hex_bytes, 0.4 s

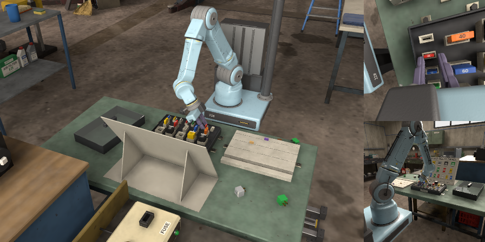R 100 891 1317, 50 84 -22, -41 1 -91, 26. Base. Camera 941, 0 56 83, 100 1 0

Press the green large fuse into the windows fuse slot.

9327DD70983870079382E800800800
